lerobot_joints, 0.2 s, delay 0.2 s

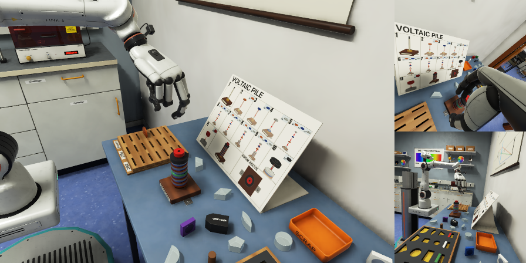R joints 6 -6 100 -51 76 37, 564 -137 230, 1 1 -100, 56 -83 -1, 53, tips 22 29 177, 33 103 178, 9 103 178, -14 57 94, -30 56 85. Torso joints 350. Camera 326 -806 576, 39 76 -52, 90 -45 2
{"j1.pos": 5.8, "j2.pos": -6.3, "j3.pos": 99.6, "j4.pos": -51.4, "j5.pos": 75.8, "j6.pos": 37.3, "grip.pos": 39, "thumb_x.pos": 21.7, "thumb_y.pos": 28.8, "thumb_z.pos": 176.6, "index_x.pos": 33.3, "index_y.pos": 103.4, "index_z.pos": 177.8, "middle_x.pos": 8.7, "middle_y.pos": 102.9, "middle_z.pos": 177.7, "ring_x.pos": -13.8, "ring_y.pos": 56.8, "ring_z.pos": 93.7, "little_x.pos": -30.3, "little_y.pos": 55.6, "little_z.pos": 84.5, "t1.pos": 350.2}

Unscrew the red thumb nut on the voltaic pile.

{"j1.pos": 12.2, "j2.pos": -0.4, "j3.pos": 95.7, "j4.pos": -57.9, "j5.pos": 81.8, "j6.pos": 46.7, "grip.pos": 33, "thumb_x.pos": 21.2, "thumb_y.pos": 29.7, "thumb_z.pos": 176.8, "index_x.pos": 33.7, "index_y.pos": 103.5, "index_z.pos": 177.9, "middle_x.pos": 8.7, "middle_y.pos": 103.3, "middle_z.pos": 178.2, "ring_x.pos": -14.5, "ring_y.pos": 57.1, "ring_z.pos": 94.1, "little_x.pos": -30.3, "little_y.pos": 55.7, "little_z.pos": 85.0, "t1.pos": 350.3}
